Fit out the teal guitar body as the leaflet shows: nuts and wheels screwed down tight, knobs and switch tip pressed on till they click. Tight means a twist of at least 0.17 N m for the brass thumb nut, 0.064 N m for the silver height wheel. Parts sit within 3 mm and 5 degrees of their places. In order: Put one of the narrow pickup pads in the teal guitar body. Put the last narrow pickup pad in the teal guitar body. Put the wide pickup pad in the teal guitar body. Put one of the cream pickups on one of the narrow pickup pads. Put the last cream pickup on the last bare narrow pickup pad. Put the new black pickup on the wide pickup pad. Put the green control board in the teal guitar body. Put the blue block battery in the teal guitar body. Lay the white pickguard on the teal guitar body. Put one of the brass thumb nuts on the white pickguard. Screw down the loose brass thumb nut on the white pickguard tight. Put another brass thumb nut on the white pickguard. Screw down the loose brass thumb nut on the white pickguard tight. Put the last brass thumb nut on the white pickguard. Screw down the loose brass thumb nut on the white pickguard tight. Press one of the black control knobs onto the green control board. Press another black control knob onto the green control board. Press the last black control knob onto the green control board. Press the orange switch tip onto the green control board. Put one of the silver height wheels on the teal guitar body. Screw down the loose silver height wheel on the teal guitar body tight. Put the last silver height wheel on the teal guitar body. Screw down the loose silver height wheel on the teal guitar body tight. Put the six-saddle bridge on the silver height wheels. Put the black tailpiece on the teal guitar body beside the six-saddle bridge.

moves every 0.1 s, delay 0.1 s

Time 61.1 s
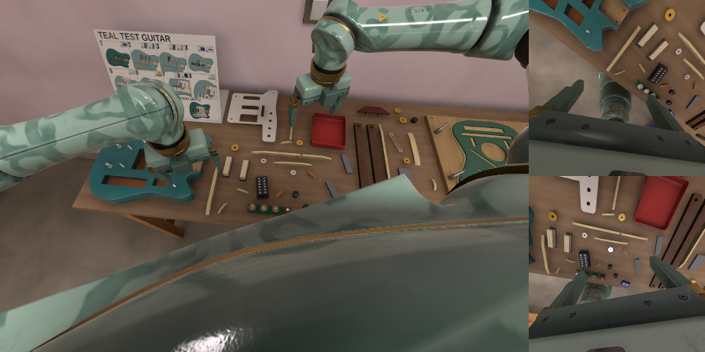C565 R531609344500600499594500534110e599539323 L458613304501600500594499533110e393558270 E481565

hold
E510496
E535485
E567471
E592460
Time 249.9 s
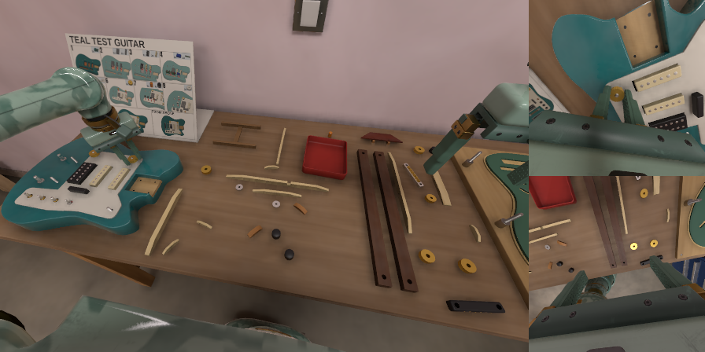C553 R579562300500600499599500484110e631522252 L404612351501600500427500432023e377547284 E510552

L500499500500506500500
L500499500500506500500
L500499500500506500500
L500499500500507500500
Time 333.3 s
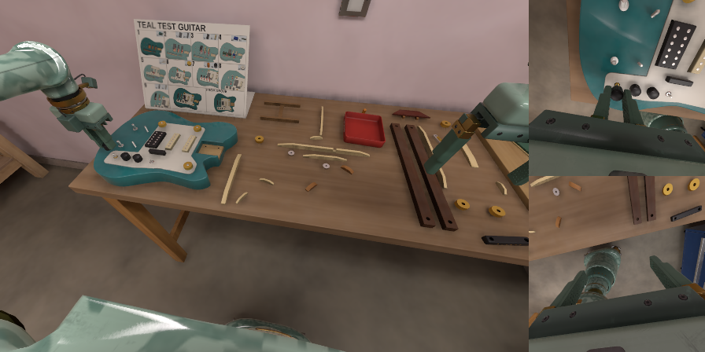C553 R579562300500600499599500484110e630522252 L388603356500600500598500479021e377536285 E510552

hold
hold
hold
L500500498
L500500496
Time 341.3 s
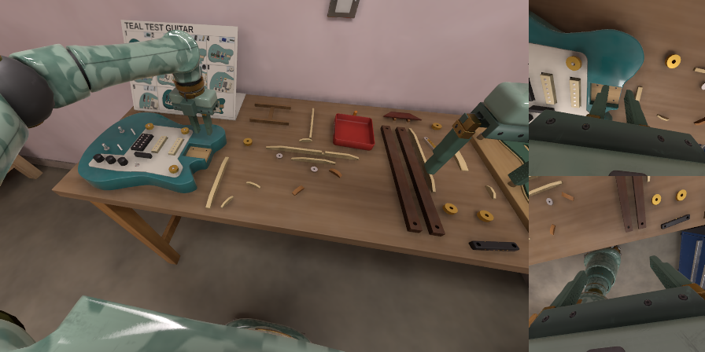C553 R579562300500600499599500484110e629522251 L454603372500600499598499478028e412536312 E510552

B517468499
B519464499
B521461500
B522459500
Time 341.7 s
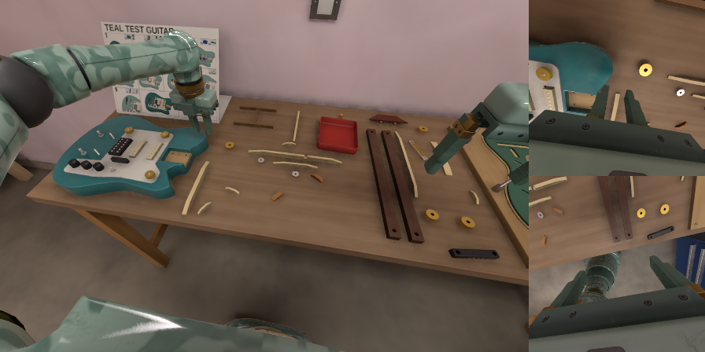C552 R579562300500600499599500484110e629522251 L454603372500600499598499478028e411536312 E510552

B523457500
B524455500
B525454499
B525453499
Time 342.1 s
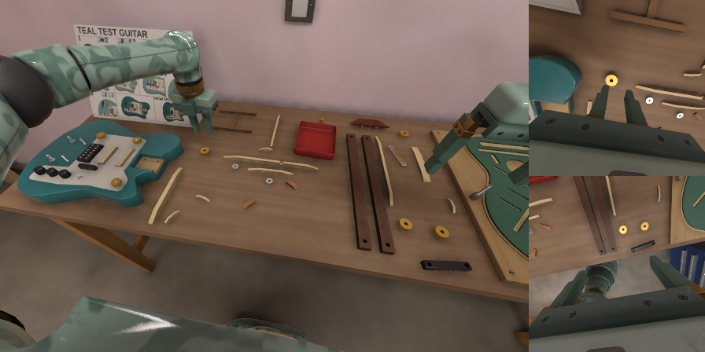C553 R579562300500600499599500484110e628522251 L454603372500600499598500478028e410536312 E510552

B526452500
B526451500
B527450499
B527450499
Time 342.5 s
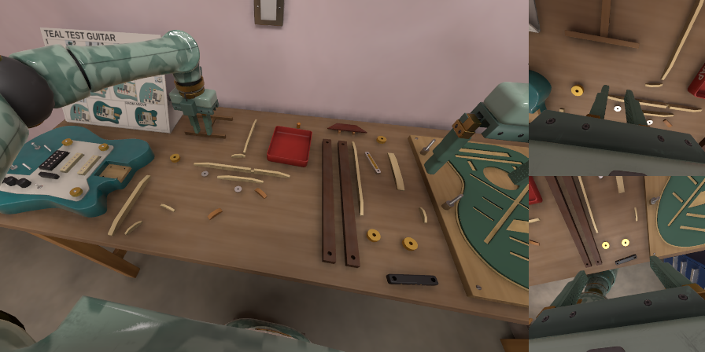C553 R579562300500600499599500484110e631522252 L454603372500600499598500478028e413536313 E510552

B526451500
B526452500
B526452500
B524454499
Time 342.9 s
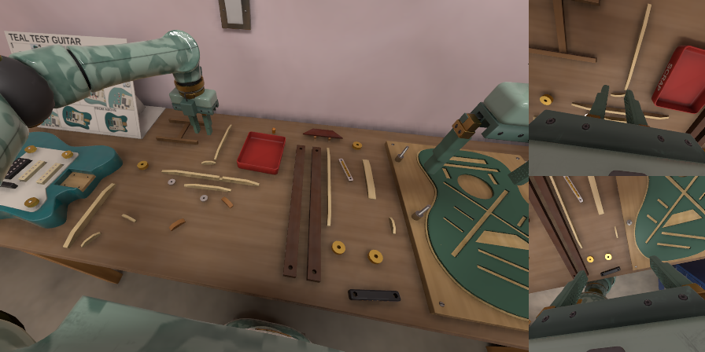C552 R579562300500600499599500484110e631522252 L454603372500600499598500478028e413536313 E510552

B524456499
B523457500
B521460500
B520463500
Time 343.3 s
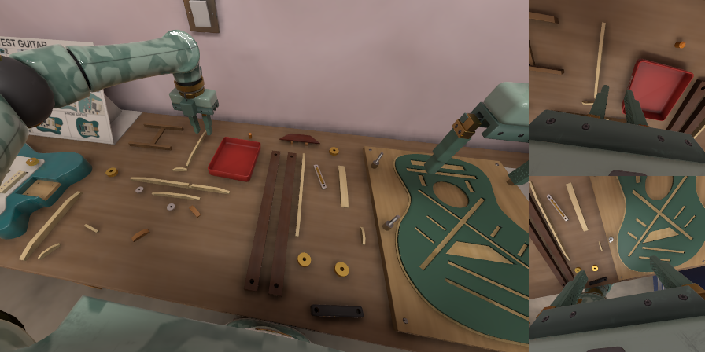C553 R579562300500600499599500484110e628522251 L454603371500600499598500478028e411536312 E510552

B519465499
B517468499
B516471500
L499499499 B514474500
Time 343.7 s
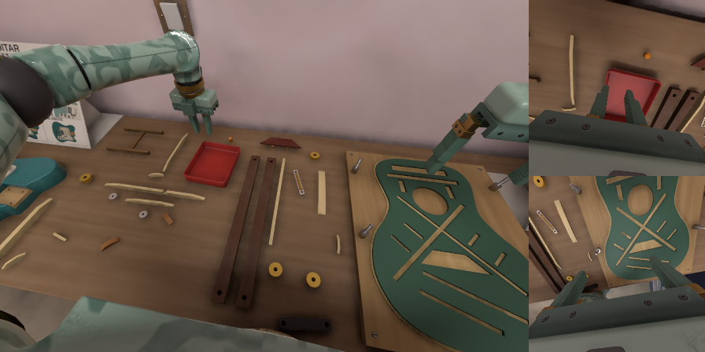C553 R579562300500600499599500484110e629522251 L454603372500600499598500478028e411536312 E510552

B512478500
B510482500
B507486500
B505490500
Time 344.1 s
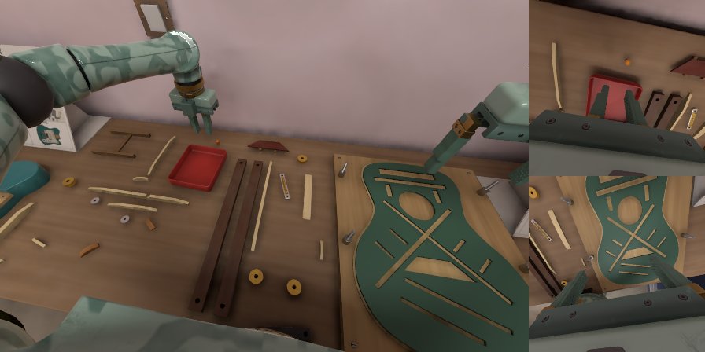C553 R579562300500600499599500484110e629522251 L454603371500600499598500478028e412536312 E510552

B503494500
hold
hold
L500501501500500500496
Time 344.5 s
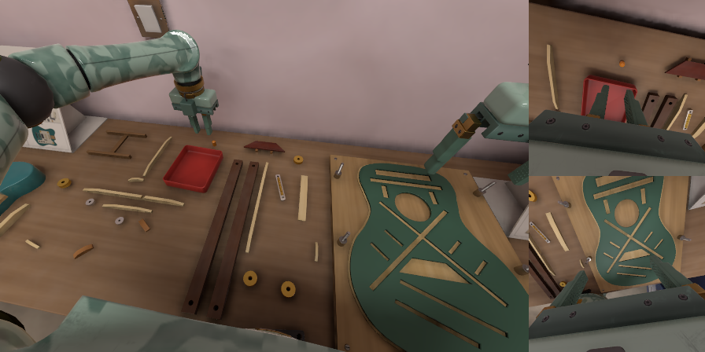C553 R579562300500600499599500484110e630522251 L454603371500600499598500478028e413536313 E510552

L504508510
L507517519501500500500
L507529520
L505537515
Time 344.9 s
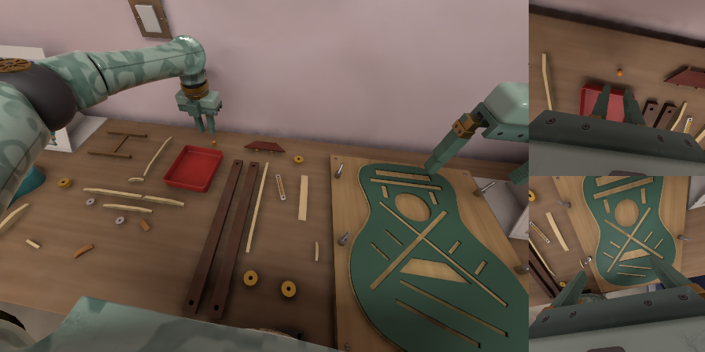C553 R579562300500600499599500484110e630522252 L455608377500600499598500478024e418539314 E510552

L503536508
L501529502
L500516500
hold
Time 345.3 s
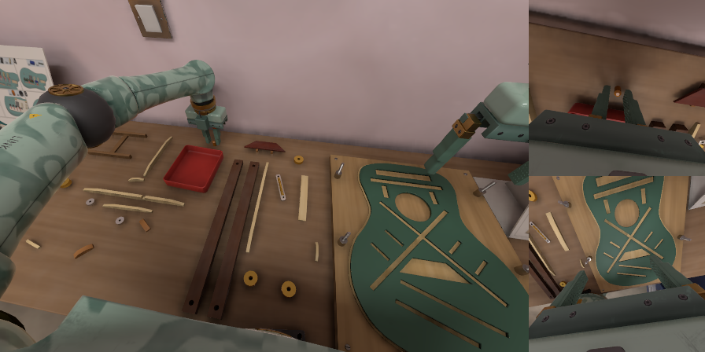C553 R579562300500600499599500484110e630522252 L456622380500600499598500478024e427548316 E510552

hold
hold
L500500500501500500476
hold
hold
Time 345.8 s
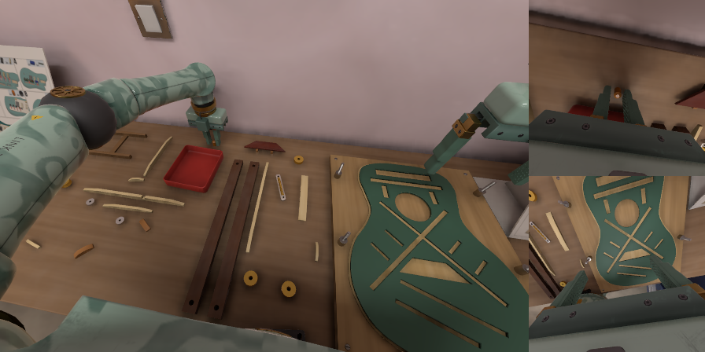C553 R579562300500600499599500484110e630522252 L457622380500600500598500478022e427549316 E510552

hold
L500497499
L500485499
L498471499
L491458496
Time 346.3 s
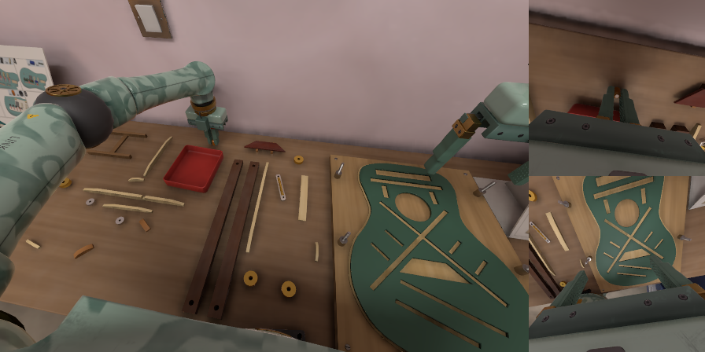C553 R579562300500600499599500484110e630522251 L457620380500600501598500478011e426548315 E510552

L481453492e472470495
L466461486e461475490
L452475482e454485484
L444488480e452494479
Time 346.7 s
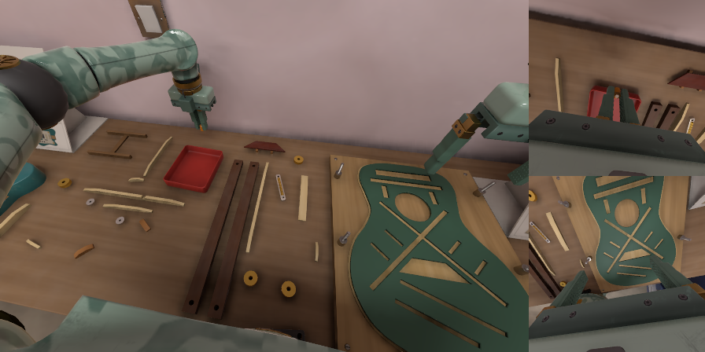C553 R579562300500600499599500484110e630522252 L448602377500600501598500478011e413537313 E510552

L441495479e453497474
L441500478e457498472
L442501478e462500472
L441500478
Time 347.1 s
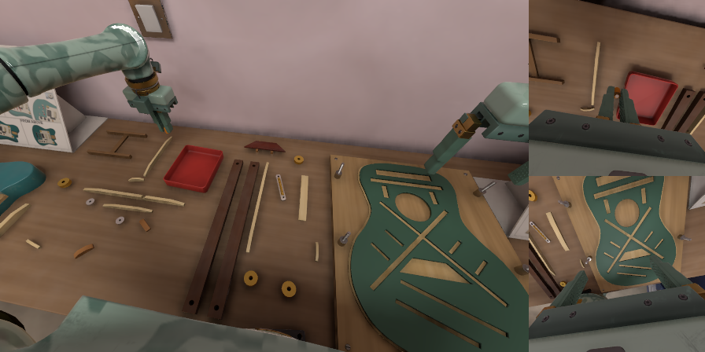C553 R579562300500600499599500484110e631522252 L425599368500600501598500478011e394535302 E510552

L442500479
L442500479
L442500479
L443500480
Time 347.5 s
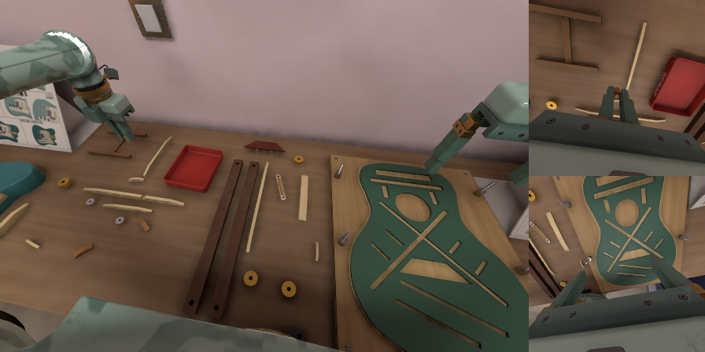C553 R579562300500600499599500484110e630522251 L399599359500600501598500478011e380536289 E510552

L446500481
L457500484
L471500489
L485499495
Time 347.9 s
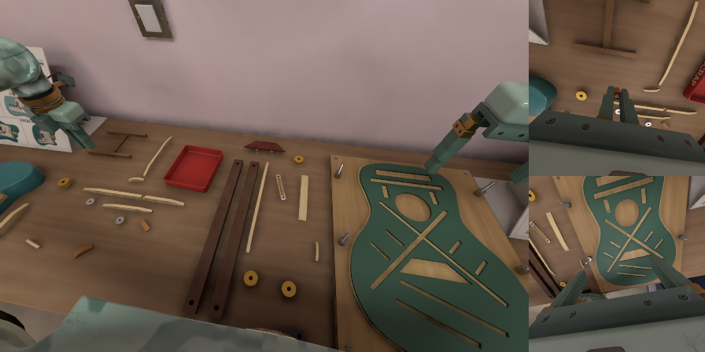C553 R579562300500600499599500484110e631522252 L377599351500600501598500478011e373537278 E510552

hold
hold
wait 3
L501500500
hold
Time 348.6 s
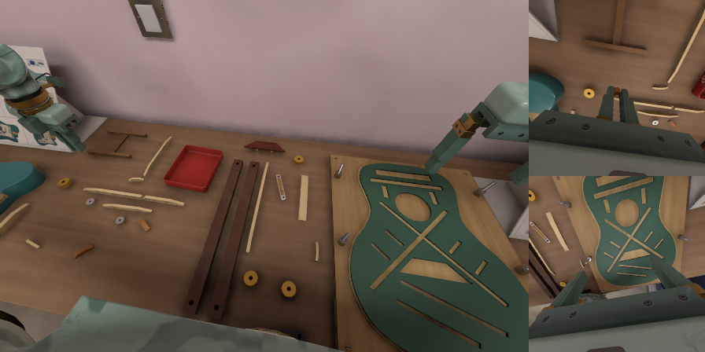C553 R579562300500600499599500484110e630522252 L373599350500600501598500478011e372537277 E510552

hold
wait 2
B497503500
B494508500
B492512500
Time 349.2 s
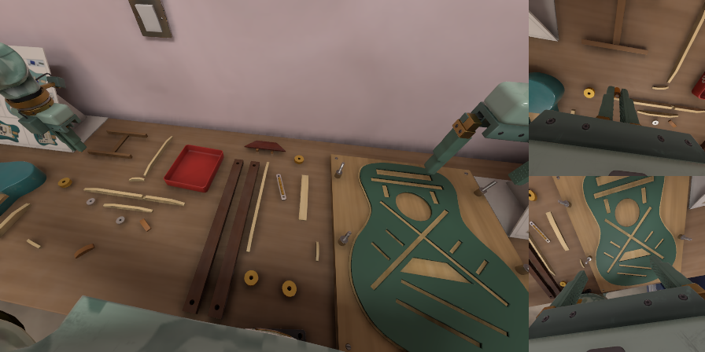C553 R579562300499600499599500484110e630522251 L373599350500600500598500478011e372537277 E510552

B489515500
B485519500
B483523500
B481526500
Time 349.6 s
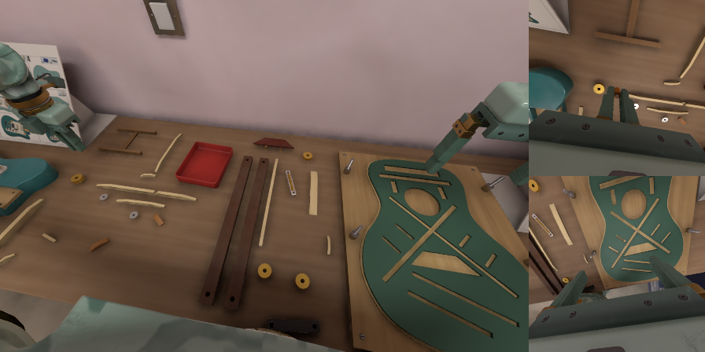C553 R579562300499600499599500484110e631522252 L373599350500600500598500478011e373537277 E510552

B478529501
B476532501
B474535500
B473536500
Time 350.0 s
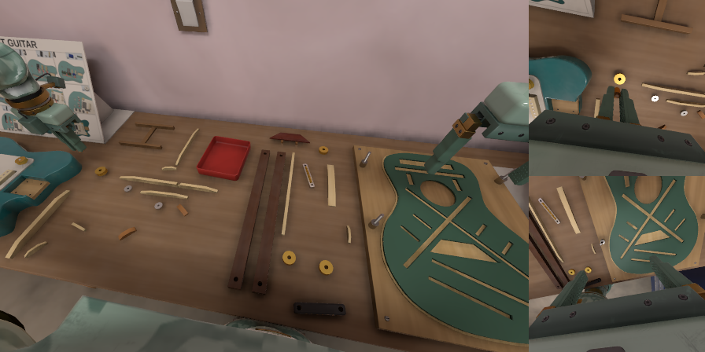C553 R579562300500600499599500484110e632522253 L373599350500600501598500478011e374537278 E510552

B472537500
B471539500
B470541500
B470540501
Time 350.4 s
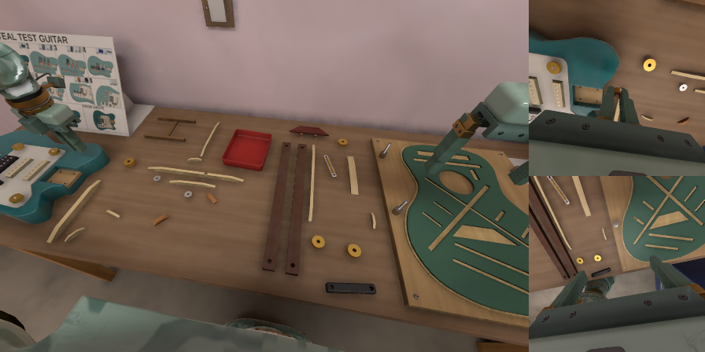C553 R579562300500600499599500484110e633522253 L374599350500600501598500478011e374537278 E510552

B469541501
B470540500
B470539500
B472538501
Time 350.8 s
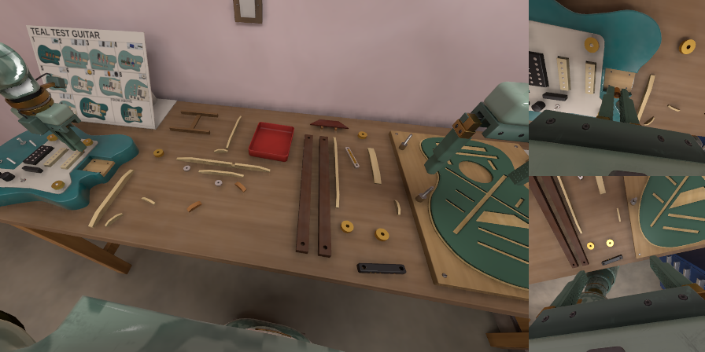C553 R579562300500600499599500484110e633522253 L374599350500600501598500478011e374537278 E510552

B473537501
B474534500
B476531500
B479529500
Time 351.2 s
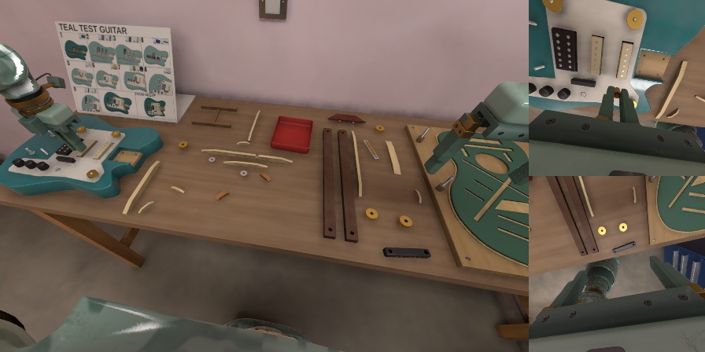C553 R579562300500600499599500484110e631522251 L374599350500600501598500478011e373537277 E510552

B481526500
L500500500 B483523500
B485519500
B488515500
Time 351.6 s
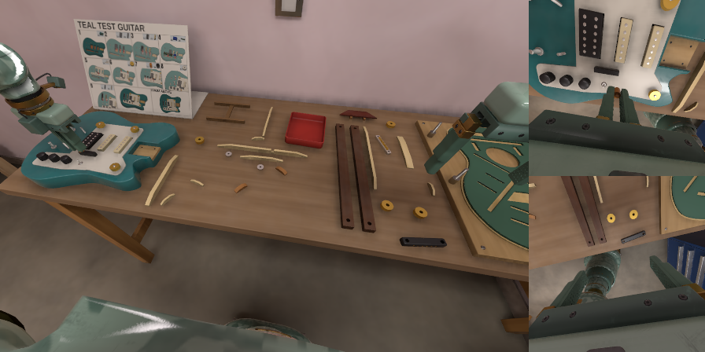C553 R579562300500600499599500484110e631522252 L374599350500600501598500478011e372537277 E510552

B491512500
B494508500
hold
hold
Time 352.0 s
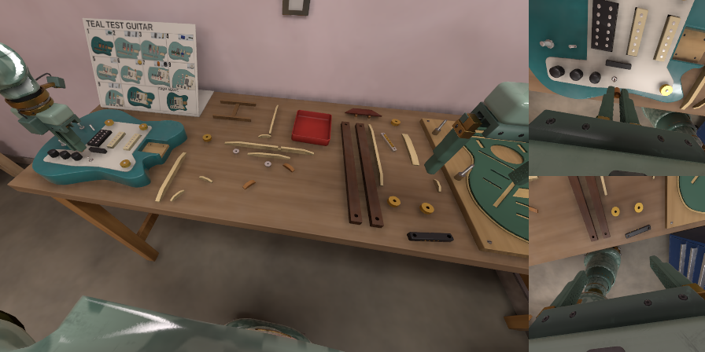C553 R579562300500600499599500484110e631522252 L374599350500600501598500478011e373537277 E510552

hold
hold
hold
hold
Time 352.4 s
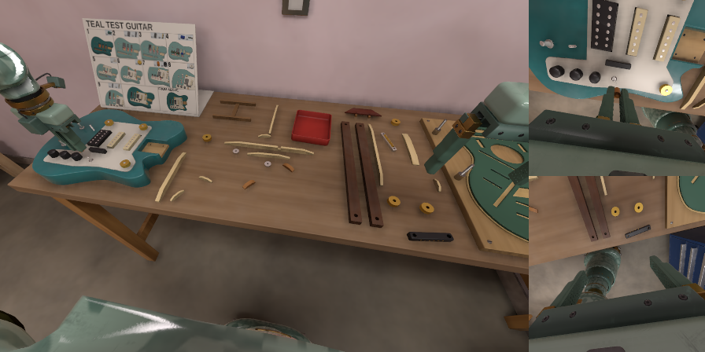C553 R579562300500600499599500484110e630522252 L374599350500600501598500478011e372537277 E510552

hold
L499504502
L497509505
L497511506
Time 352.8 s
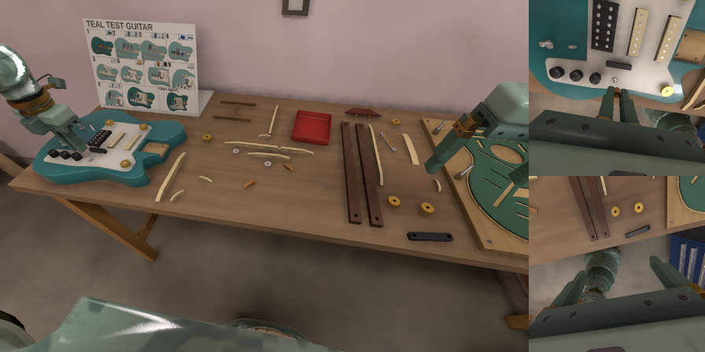C553 R579562300500600499599500484110e630522252 L373600350500600501598500478011e372537277 E510552

L498509505500499500500
L499504503
L500501500500500500500
hold
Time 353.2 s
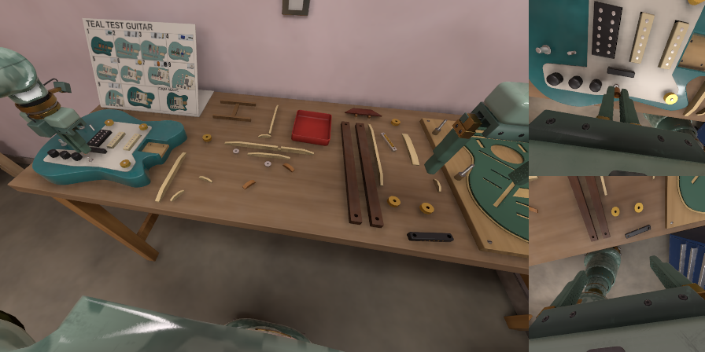C553 R579562300500600499599500484110e630522252 L372604352500600500598500479011e374538280 E510552

hold
L500499500
hold
L500499499
L499500498
L499501497
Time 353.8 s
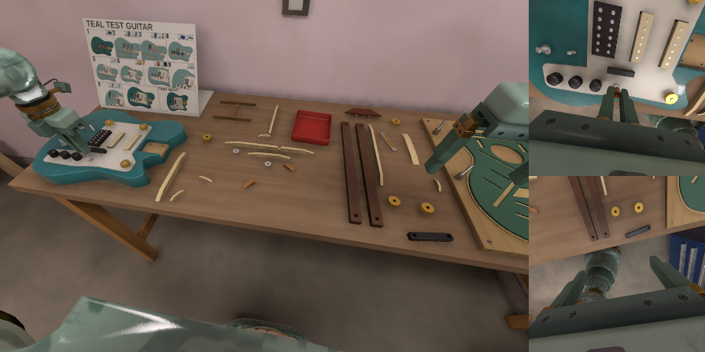C553 R579562300500600499599500484110e630522252 L372604352500600500598500479011e374538280 E510552

L499502497
L499502498
L500503499
L500504500
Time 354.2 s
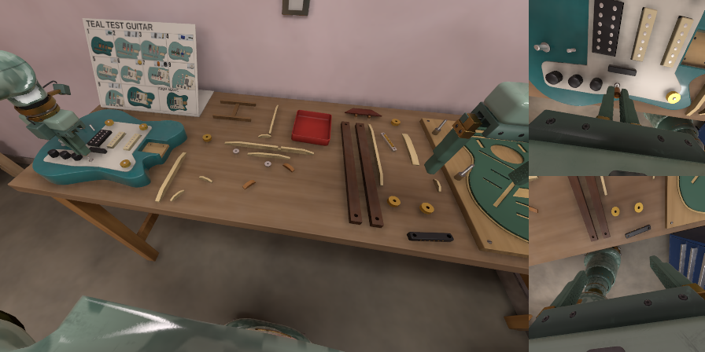C553 R579562300500600499599500484110e630522252 L372605351500600500598500479011e373539279 E510552

L500505500
L500505499
L500505499
L500505500
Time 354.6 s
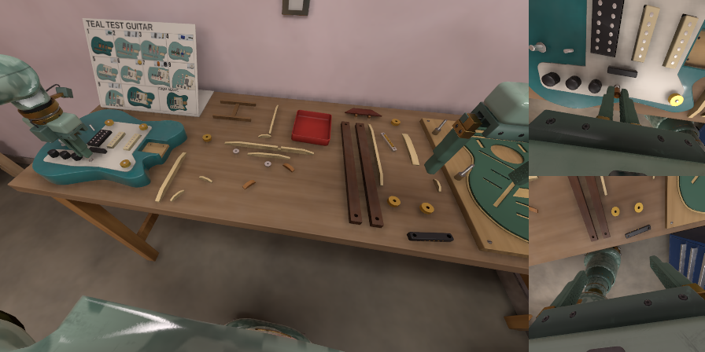C553 R579562300500600499599500484110e630522252 L372607351500600500598500479011e374539279 E510552

L500505500
L500506500
L500506500
L500507500
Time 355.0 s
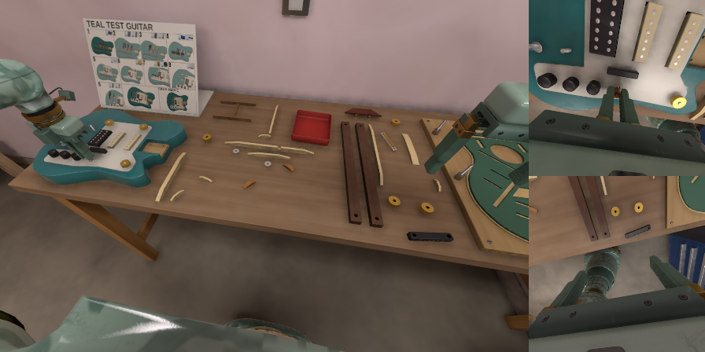C552 R579562300500600499599500484110e630522252 L372609351500600500598500479011e374540280 E510552

L500508500
L500508500
L500508500
L500511500
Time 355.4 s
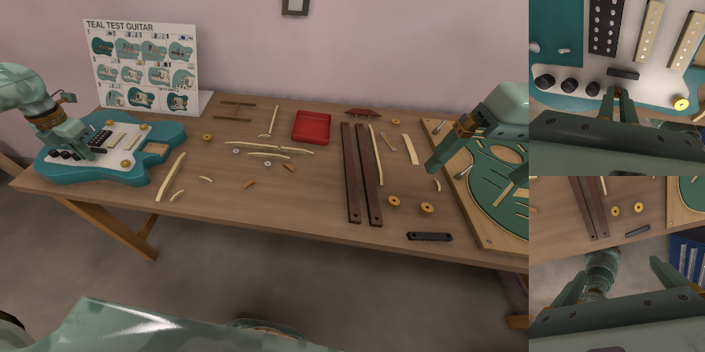C552 R579562300500600499599500484110e630522252 L372610352500600501598500479011e374540280 E510552

L500512500
L500511500
hold
hold
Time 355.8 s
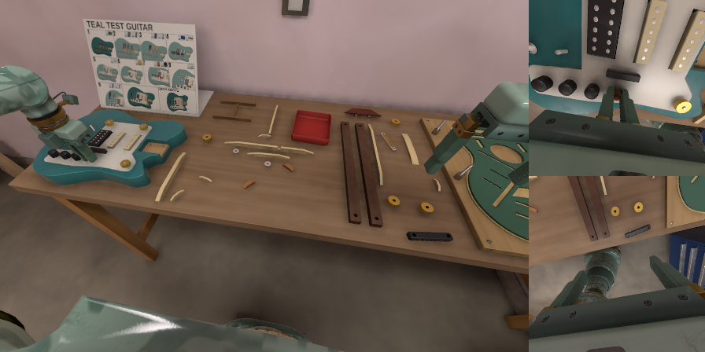C552 R579562300500600499599500484110e630522252 L372612352500600501598500479012e374541281 E510552

hold
L499501501500500500500
hold
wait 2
L500500500
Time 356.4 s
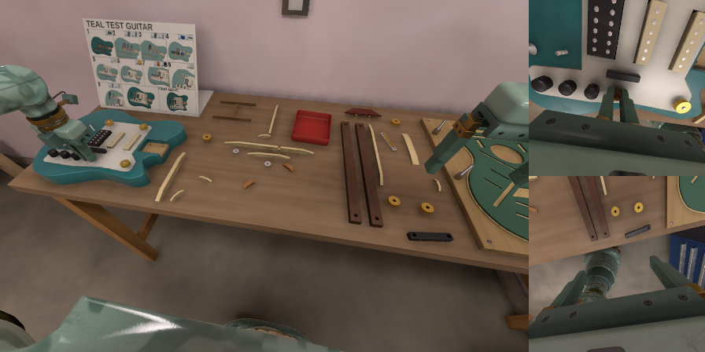C552 R579562300500600499599500484110e630522252 L372611352500600500598500479011e374541280 E510552

hold
hold
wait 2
L500500500500500500519
hold
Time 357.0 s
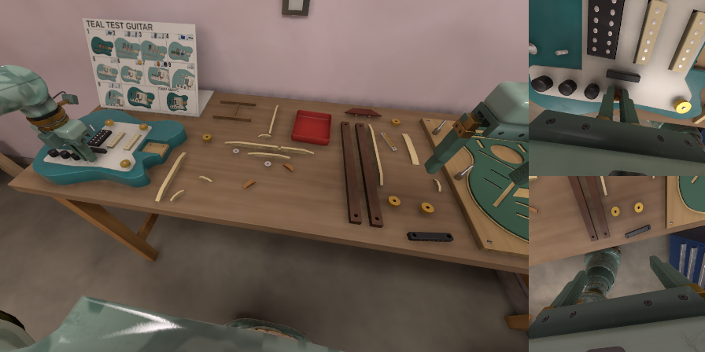C553 R579562300500600499599500484110e630522252 L372611352500600501598500479011e374541280 E510552

hold
hold
L501494499
L504485499
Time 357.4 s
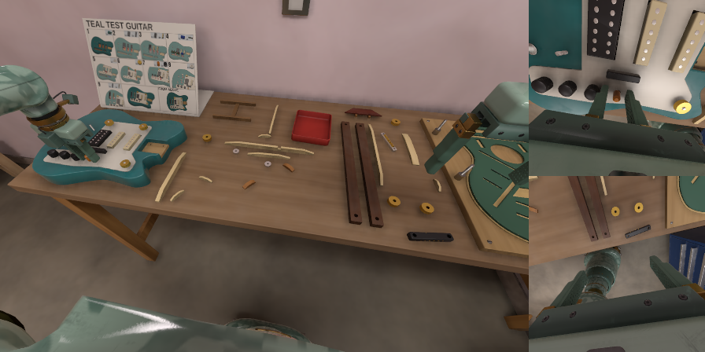C553 R579562300500600499599500484110e630522252 L372612352500600500598500479030e374541280 E510552

L517480499
L538480501
L554485502499500500500
L561492502
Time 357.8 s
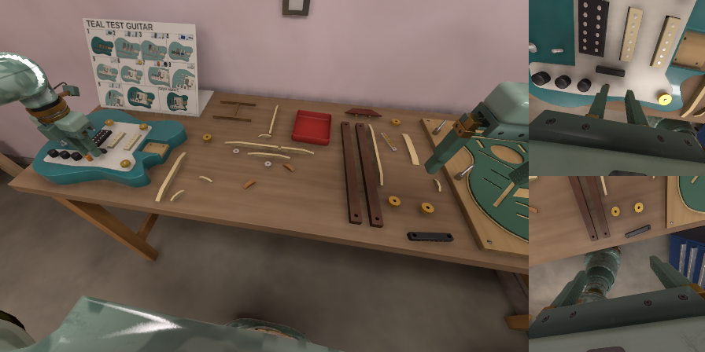C553 R579562300500600499599500484110e631522252 L380604352500600501598500479030e374539280 E510552

L562498502
L561499502
L561500502e518496523
L562500502
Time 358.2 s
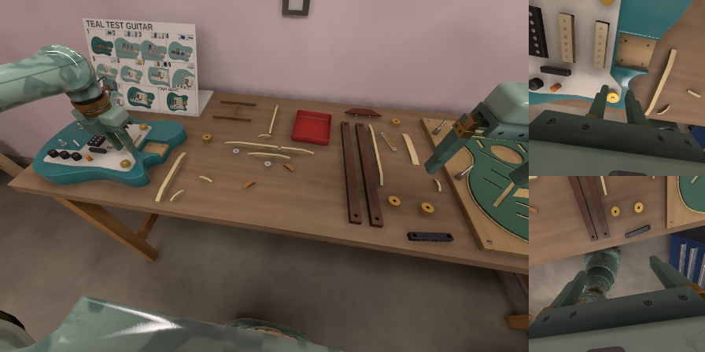C553 R579562300500600499599500484110e630522252 L406602353499600500598501479030e378538286 E510552

L563499502
L561499502
L561499502
L561500502
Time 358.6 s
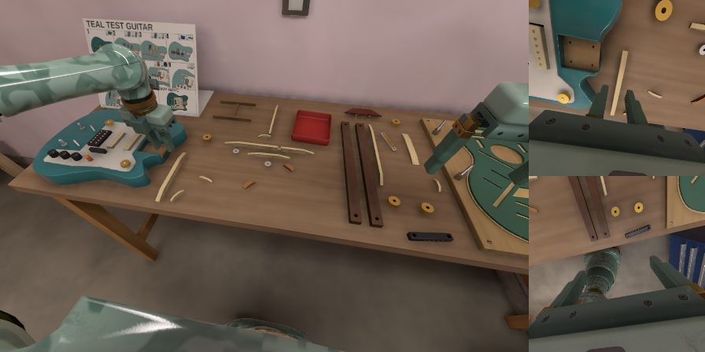C553 R579562300500600499599500484110e630522252 L433602354499600500598500479030e388537298 E510552

L562500502
L562499502
L560499502
L561499502
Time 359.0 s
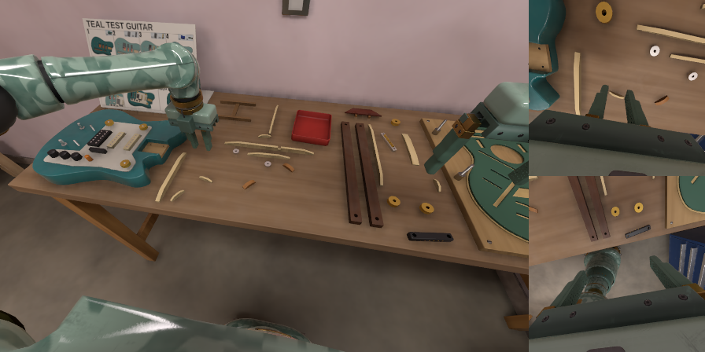C553 R579562300500600499599500484110e630522252 L459603356500600500598500479030e405537309 E510552

L560500502
L561501503
L559506502e554502509
L556514502
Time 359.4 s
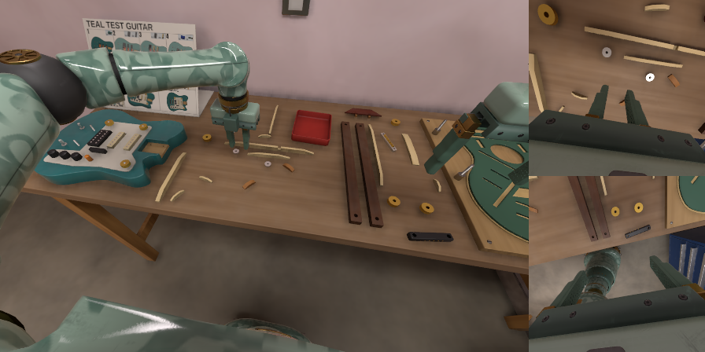C553 R579562300500600499599500484110e630522252 L485603357500600499598500479030e426537316 E510552

L541520502
L521524501
L505520500
L499510500
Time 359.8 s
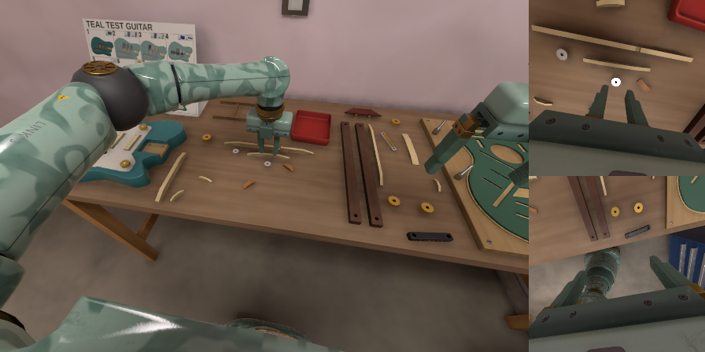C553 R579562300500600499599500484110e630522252 L503611357500600499598500479030e444542318 E510552

hold
L500499500500499500500
hold
hold
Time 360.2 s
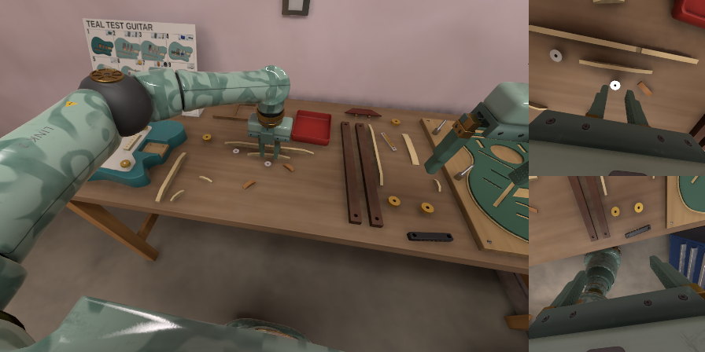C553 R579562300500600499599500484110e630522252 L503613357500600499598500479030e445543317 E510552

L497510500501500500503
L496520499
L497523498
L499519499
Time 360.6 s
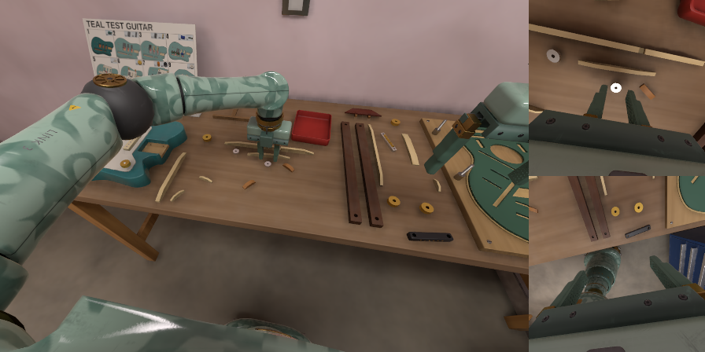C553 R579562300500600499599500484110e630522252 L503618357500600500598500480033e444546317 E510552

L499511499
hold
hold
hold
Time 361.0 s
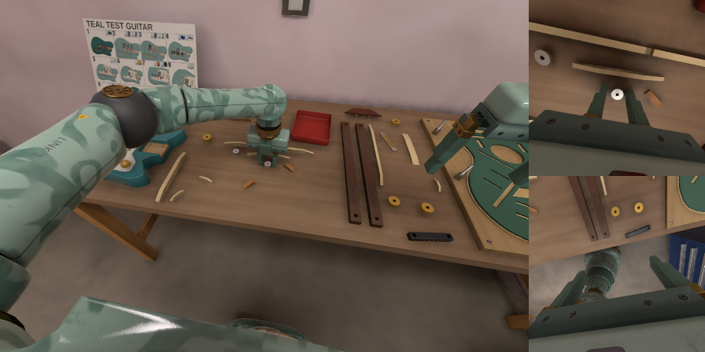C553 R579562300500600499599500484110e630522252 L502623357500600500598500480033e445549317 E510552

hold
hold
L500500500500500500467
hold
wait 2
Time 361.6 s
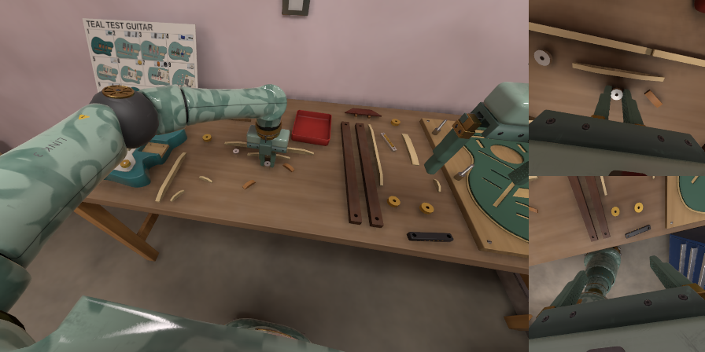C553 R579562300500600499599500484110e630522252 L502623357500600500598500480020e445549317 E510552

L500492499
L500479499
L496465499500497500500
L488454499500492500500
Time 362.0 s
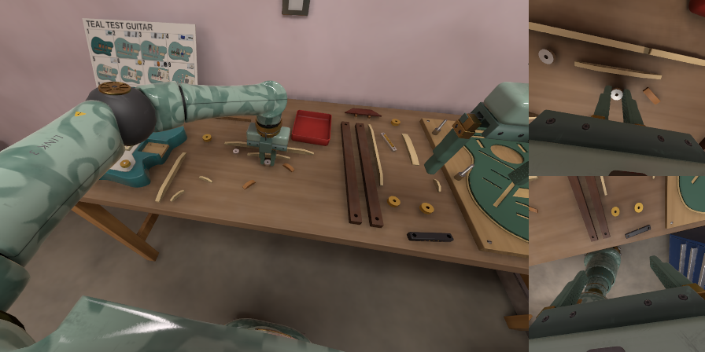C553 R579562300500600499599500484110e630522251 L502619357500600500598500480020e444547317 E510552

L474455497500486500500
L458466496500480500500
L447480496499475500500e452479494
L442491495499473500500e451483490
